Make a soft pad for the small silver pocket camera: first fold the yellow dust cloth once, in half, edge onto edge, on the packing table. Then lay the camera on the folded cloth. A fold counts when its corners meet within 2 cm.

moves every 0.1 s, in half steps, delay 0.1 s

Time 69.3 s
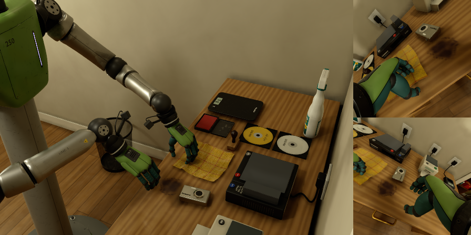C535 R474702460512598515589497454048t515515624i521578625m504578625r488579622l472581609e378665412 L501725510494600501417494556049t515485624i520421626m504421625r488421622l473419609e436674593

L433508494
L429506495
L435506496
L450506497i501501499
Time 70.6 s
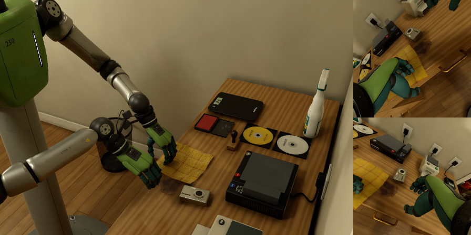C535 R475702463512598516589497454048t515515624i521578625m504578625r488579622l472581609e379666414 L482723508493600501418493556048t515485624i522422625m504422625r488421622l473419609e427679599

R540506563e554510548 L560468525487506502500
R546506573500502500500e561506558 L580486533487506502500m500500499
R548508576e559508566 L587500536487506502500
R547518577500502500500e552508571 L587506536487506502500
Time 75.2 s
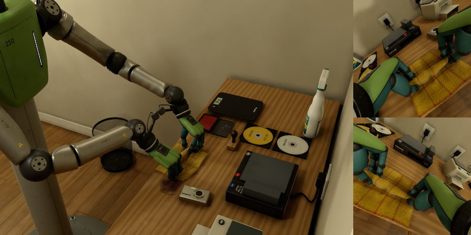C535 R496725493514598515589494456000t515535625i521549625m504551625r488548621l472549609e398674445 L512725520493598482421506561011t516477625i521453624m504449625r488453622l472451609e435672602

Lt500484497i500502499m500501499
R496514498t501512497i499494498m500499500 Lt501471492i499510496m500504497
R496512498t502525490i498486494m501495498 Lt503462485i498517492m500507496
Rt504537482i497479490m501492496 Lt503465484i498517491m501508496
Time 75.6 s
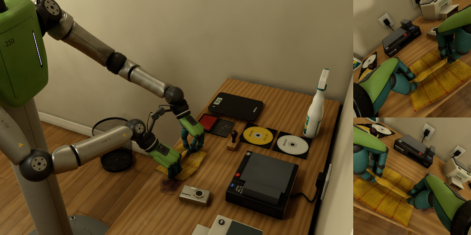C535 R496725493514598515589494456000t515536625i521550626m504549625r488547621l472549609e398674445 L512725520494598482421506561000t516467624i521454624m504453623r488455621l472451609e435672602

R496510498t505538480i498478489m501491495 L498510504
Lt503466484m500506497
Rt505537481
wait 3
R498494497496502498500 L498494501498500497500
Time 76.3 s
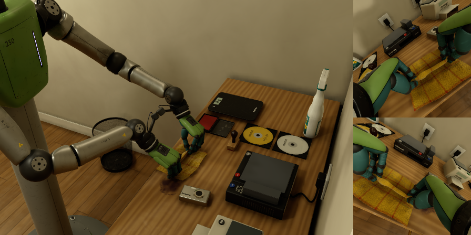C535 R495725493514598515589494456000t515538625i522550626m503549624r488547621l472549609e398674445 L512725520494598482421506561000t516465624i521452625m507455623r488455621l472451609e435672602

R502478496493502490500 L502478499494500492500
R511460495491500482500t504533483i497480490m501493496 L510460493488500486500t502470486i498518491m498506497
R518452491488500482500t503526489i498485493m501495498 L516452487485500481500t501477492i498514494m498504499
R529454483487500480500t502518493i498488495m501497499 L527454482487500480500t500484495i499510496m498502500
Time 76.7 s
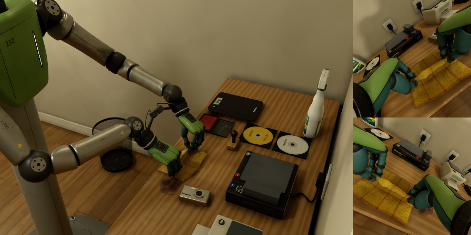C535 R497721492521597510588485456000t515538625i522550626m503548624r488547621l472549609e397675445 L513721519500597478421514560000t516465624i521452625m506455623r488454622l472451609e433673604

R537462476487500480500 L538464477489500481500m499502500
R540472473488500482500e514484493 L542470472488500482500t499483494
R541476475491500482500 L540474473488500482500
R536480478492500484500 L533480478490500485500
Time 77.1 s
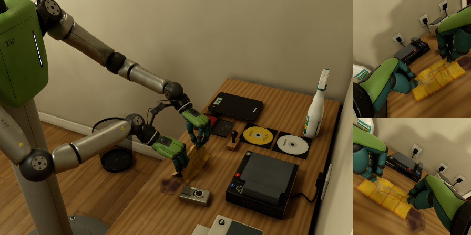C535 R504712487535594500585469458000t515538625i521550626m504548625r488547621l472549609e399672443 L521712514514594469425531558000t517465624i521452625m504457624r488453622l472451609e434672602

R523486484493500490500 L523488484493500490500
R512492492 L513494491
R503496498499500498500 L503498498499500498500
hold
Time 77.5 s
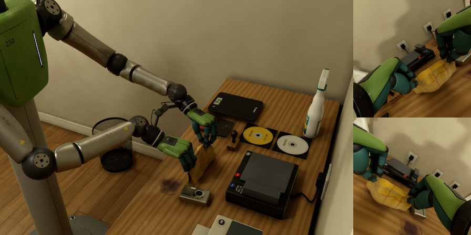C535 R510709484542591496582460460000t515538625i521550626m504548625r488547621l472549609e401670443 L527709510521591464428540556000t517465624i521452625m504457624r488453622l472451609e436672598

hold
R500502500
hold
hold
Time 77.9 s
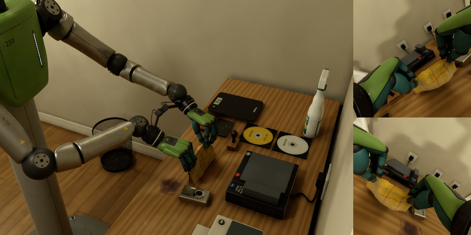C535 R510708484542590496582460460000t515538625i521550626m504548625r488547621l472549609e401670443 L527709510522591464428540556000t517465624i521452625m504457624r488453622l472451609e436672599

hold
hold
R488506508498500497500 L488506508498500497500
R475514517496500493500 L475514517496500493500
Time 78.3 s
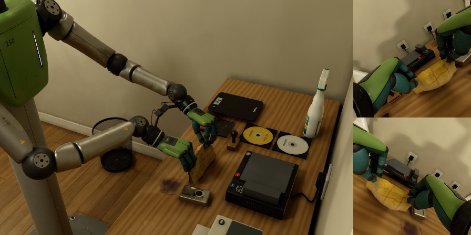C535 R510709484543590496582459460000t515538625i521550626m504548625r488547621l472549609e401670443 L526709510522590463428540556000t517465624i521452625m504457624r488453622l472451609e436672599

R463522524494500492500 L463522524494500492500
R457530529496500493500 L458530528496500493500
R453536531498500494500e474524508 L455536530497500495500
R455538530498500494500e477522508 L454538528497500495500
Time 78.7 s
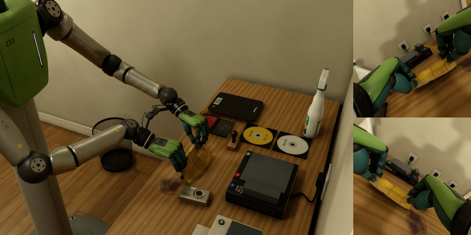C535 R502714489548588493580454461000t515538625i521550626m504548625r488547621l472549609e396675445 L518714516527588461430546555000t517465624i521452625m504457624r488453622l472451609e428676605

R457538526 L456538527
R458536528 L459536525
R467528522 L467528519
R477518513 L477518513
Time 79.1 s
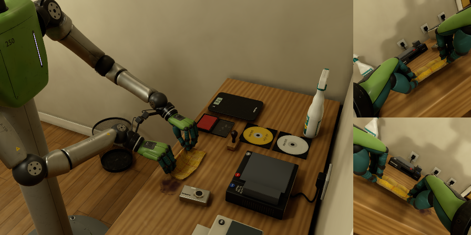C535 R493722495549587492579452462000t515538625i521550626m504548625r488547621l472549609e390680447 L509722522529587460431548554000t517465624i521452625m504457624r488453622l472451609e419680612

R487510506 L488510508500502500500
R497502502
hold
hold
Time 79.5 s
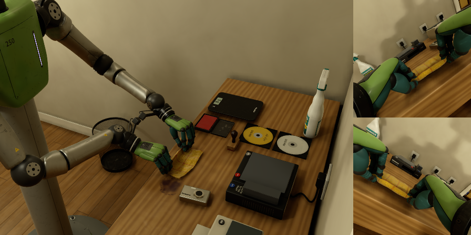C535 R490724496549587492579452462000t515538625i521550626m504548625r488547621l472549609e388682448 L507724523529587459431548555000t517465624i521452625m504457624r488453622l472451609e417680614

Rt502518494i499489496 L500498500t500483495i499509496r500499500
R500498500t501505498i501502500m500509502r498511503l496511503 L500496500t499491497i499501499m500493501r499492501l498493501
R500496500t500479501i501527503m500530503r498530504l496531502 Lt499506499i500486502m500482502r499481501l498483502
R502496499t500462500i500539502m500540502r499545500l499541498 L500498500t498516500i500474501m500472503r499473500l500476501
R502490499502500506500t500462500i500541499m500537499r500533498 L502490499503500505500t499519501i500475501m500475501r500479499
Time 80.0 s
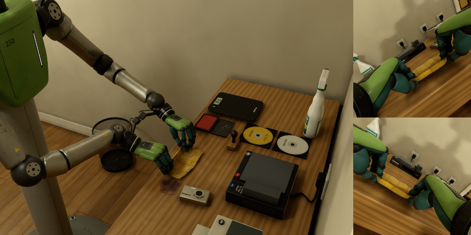C535 R490723497549587492579452462007t515535625i521554627m504560627r486560624l468562612e389682448 L507724523528587459431548555000t516465624i521450626m504449625r487445623l470444610e417680614

R500484500503498512500t500470498i499524497m500521497r502517497l503516496 L502480499508500509500t500513501i499485499m500485499r501489499l502490499
R501472497507498522500t500475497i500514497r502508498l503509497e518482483 L504466499514502514500t500506500i499493499m500493499r501495499l502493498
R506458494509496528500t500483496i500505498r501505499 L507454503517502518500i500497499l501495499
R511454491505490528500t500498499 L516442523516502516500m500499500r500499500
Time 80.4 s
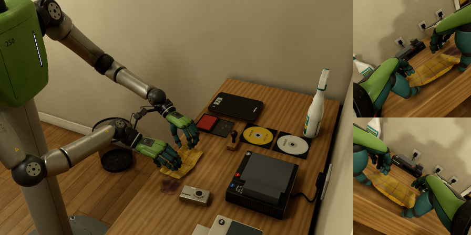C535 R491719496541591495583460461084t515496624i521594626m504596625r487593622l471594607e391680446 L507719523522591465429540558043t515483625i521426626m504425625r487424622l472425610e419679614

R513458487500484529500t500505501i500500499 L524436547512500511500
R517464482498480530500t500507502 L532442565507498507500
R517472479497478528500t500504501 L536454579506498506500
R517478479497478528500 L540468589505498504500
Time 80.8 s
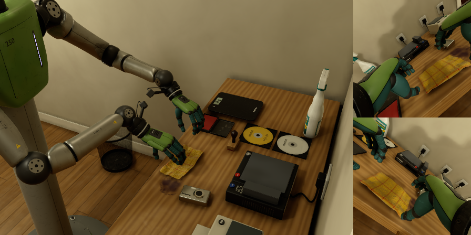C535 R493710494520598500593481470086t515495624i521596625m504596625r487597622l473595607e398672441 L511707532514595473426528561045t515483624i521424625m504424626r487423621l472421609e426670620

R517482479495478525500 L542482592505498504500
R515486480494472513500e520464477 L545490595505498504500
R512490482494466502500 L542496592504498502500
R511494481493466497500 L539496587504498502500
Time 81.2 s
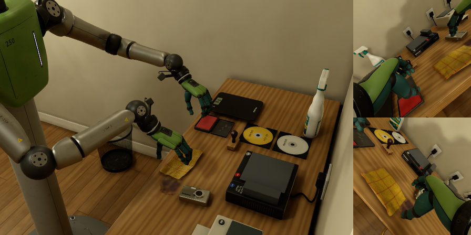C535 R496706489504600498599496489084t515497624i521596625m504596625r487597622l473596607e404664437 L520702553511597477424523561045t515483624i521424625m504424626r487423621l472421609e429661629

R509496482493466497500 L535496578504498502500
R512496478492464496500 L526498557504498502500
R514496478492464496500 L517498537
R513500477493466497500 L509498518501498502500
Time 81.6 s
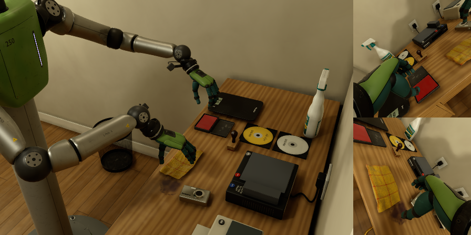C535 R498705485507600494598494517084t515497624i521596625m504596625r487597622l473596607e403660430 L528701570510597480423520560045t515483624i521424625m504424626r487423621l472421609e429657632

R513500477493466497500
R513500477493464497500
R513498477493464497500
R512500478493464497500
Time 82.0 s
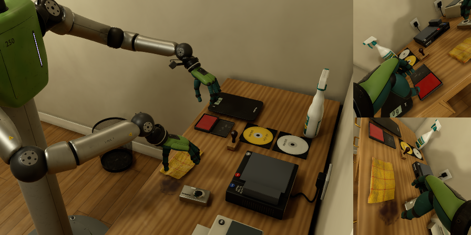C535 R501704479512599491590493543084t515497624i521596625m504596625r487597622l473596607e404655426 L529700572509598480422520560045t515483624i521424625m504424626r487423621l472421609e430656632

R512500478495464496500
R511502481495464496500
R513502479492466496500e511478495
R513502479492466496500
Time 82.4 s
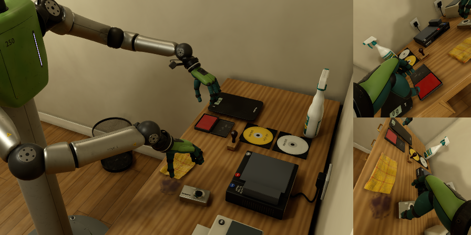C535 R504704475517598490575494566084t515497624i521596625m504596625r487597622l473596607e405651423 L529700572509598480422520560045t515483624i521424625m504424626r487423621l472421609e430656632

R512502478493464497500
R509506482493464497500
R510506483492464496500
R509506482492464496500
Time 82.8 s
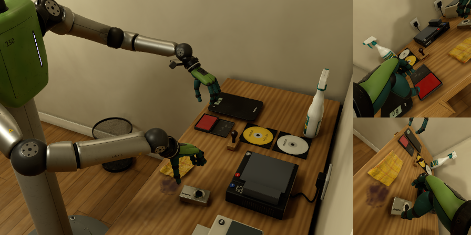C535 R507705470522597490555496583084t515497624i521596625m504596625r487597622l473596607e408648424 L529700572509598480422520560045t515483624i521424625m504424626r487423621l472421609e430656632

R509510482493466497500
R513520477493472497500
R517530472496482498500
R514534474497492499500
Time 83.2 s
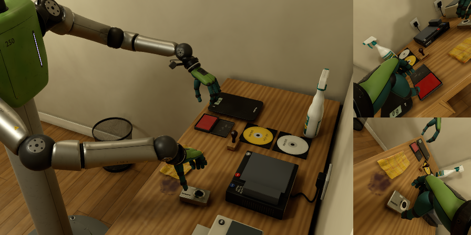C535 R510708466527596491533500595084t515497624i521596625m504596625r487597622l473596607e411648429 L529700572509598480422520560045t515483624i521424625m504424626r487423621l472421609e430656632

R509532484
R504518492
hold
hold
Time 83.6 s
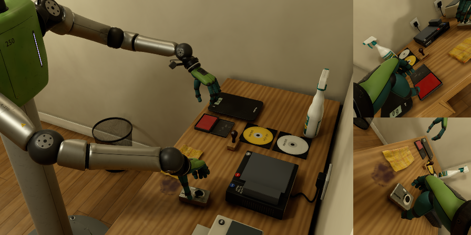C535 R512714462528596491529501596084t515497624i521596625m504596625r487597622l473596607e414649435 L529701572509598480422520560045t515483624i521424625m504424626r487423621l472421609e430656632

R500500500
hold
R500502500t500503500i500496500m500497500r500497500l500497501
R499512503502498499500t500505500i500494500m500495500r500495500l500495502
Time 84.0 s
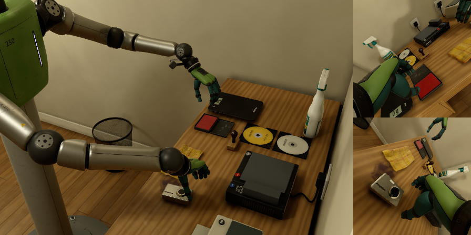C535 R512714462528596491529501596084t515497624i521596625m504596625r487597622l473596607e414649435 L529700572509598480422520560045t515483624i521424625m504424626r487423621l472421609e430656632

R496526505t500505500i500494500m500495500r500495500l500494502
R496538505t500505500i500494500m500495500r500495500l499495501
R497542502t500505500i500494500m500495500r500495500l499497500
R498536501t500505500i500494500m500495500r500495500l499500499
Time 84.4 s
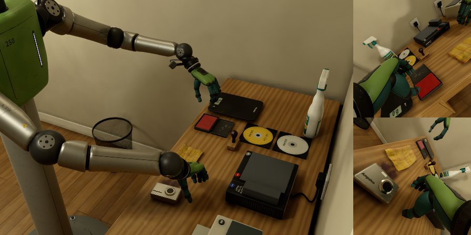C535 R512719462528596492528500596072t515503624i521589625m504591625r488591622l473586610e414651438 L529700572509598480422520560045t515483624i521424625m504424626r487423621l472421609e430656632

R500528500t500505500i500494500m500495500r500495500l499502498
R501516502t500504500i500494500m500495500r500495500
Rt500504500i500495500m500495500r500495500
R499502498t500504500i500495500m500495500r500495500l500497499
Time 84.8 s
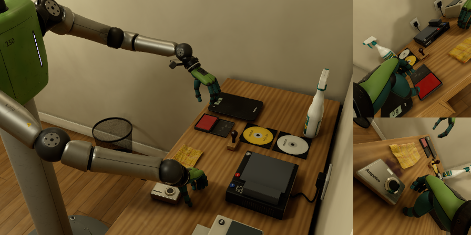C535 R512725463529596492528500596059t515509624i521581625m504584625r488584622l473584610e415653442 L529700572509598480422520560045t515483624i521424625m504424626r487423621l472421609e430656632

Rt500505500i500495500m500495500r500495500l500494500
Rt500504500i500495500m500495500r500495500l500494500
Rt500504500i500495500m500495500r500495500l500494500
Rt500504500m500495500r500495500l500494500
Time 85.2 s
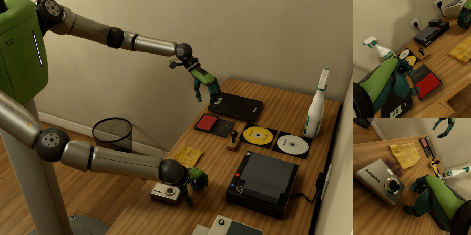C535 R512725463529595492528499596049t515514624i521577625m504578625r488578622l472579609e415653442 L529700572509598480422520560045t515483624i521424625m504424626r487423621l472421609e430656632

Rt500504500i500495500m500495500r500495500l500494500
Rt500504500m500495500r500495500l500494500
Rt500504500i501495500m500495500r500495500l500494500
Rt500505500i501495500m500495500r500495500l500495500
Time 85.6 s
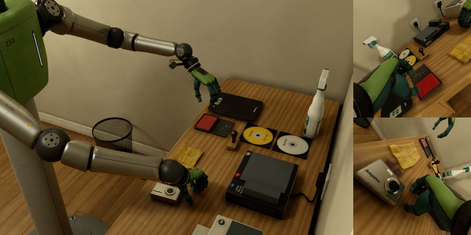C535 R512725463529595492528499596040t515518624i520574625m504572625r488572622l472572609e415653442 L529700572509598480422520560045t515483624i521424625m504424626r487423621l472421609e430656632

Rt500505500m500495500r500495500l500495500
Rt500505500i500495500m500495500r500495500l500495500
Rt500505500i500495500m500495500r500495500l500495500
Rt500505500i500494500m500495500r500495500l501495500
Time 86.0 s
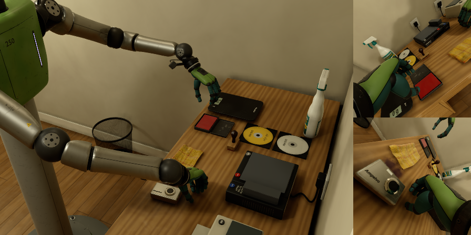C535 R512725463529595492528499596029t515524625i521571626m504565625r488565622l472565609e415653442 L529700572509598480422520560045t515483624i521424625m504424626r487423621l472421609e430656632

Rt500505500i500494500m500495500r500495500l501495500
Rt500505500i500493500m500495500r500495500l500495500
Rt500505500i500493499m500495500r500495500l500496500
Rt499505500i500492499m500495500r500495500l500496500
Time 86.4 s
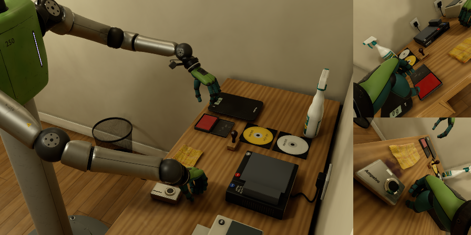C535 R512725463529595492528499596018t516530625i521566626m504559625r488559622l473559609e415653442 L529700572509598480422520560045t515483624i521424625m504424626r487423621l472421609e430656632

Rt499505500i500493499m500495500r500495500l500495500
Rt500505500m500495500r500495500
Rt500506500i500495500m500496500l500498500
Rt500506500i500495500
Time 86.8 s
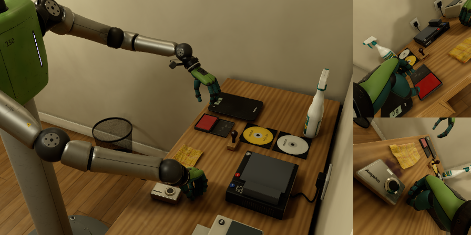C535 R512725463529595492528499596005t515536625i521558625m504553625r488553622l472553609e415653442 L529700572509598480422520560045t515483624i521424625m504424626r487423621l472421609e430656632

R501498497t500495500i500504500m500510500r500510500l500508500
R501488497t500487500i500514500m500514500r500516500l501514500
R500476500t500482499i500517499m500518500r500519500l499518500
R498470501t500482500i500518500m500516500r500518500l500520500
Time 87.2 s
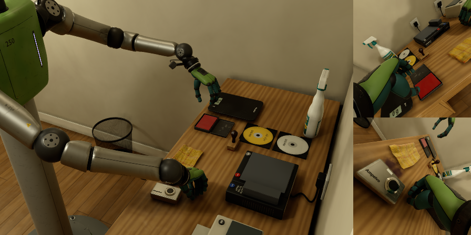C535 R512724463528596492528500596011t515534625i521561626m504559625r488560622l472560609e415652441 L529701572509598480422520560045t515483624i521424625m504424626r487423621l472421609e430656632

R496470501t500482500i500516500m500517500l500516500
R493470500t500482500i500517500m500519500r500516500l500518500e490490468
R489474502501500502500t500482500i500516500m500518500r500519500l501516498e492488470
R482478502502500506500m500513500
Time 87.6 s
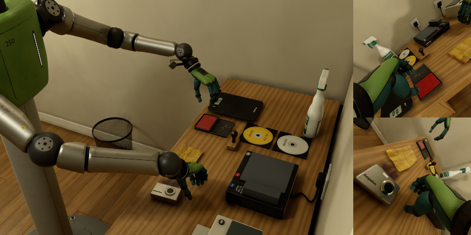C535 R510717463529595492528500596056t515512625i521583625m504581625r487580622l472584610e412651435 L529700572509598480422520560045t515483624i521424625m504424626r487423621l472421609e430656632

R478484503502500511500l500505498
R475488502503500512500
R475494502503502512500
R473498503503500512500
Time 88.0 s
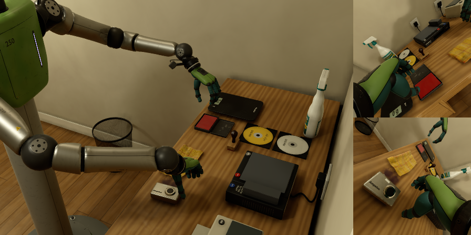C535 R506714463522597493529500596080t515499625i521594625m504594625r487595622l472594607e411649430 L529701572509598480422520560045t515483624i521424625m504424626r487423621l472421609e430656632

R471502503503500512500
R471502503505500511500
R473500503504500509500
R473500503502500511500
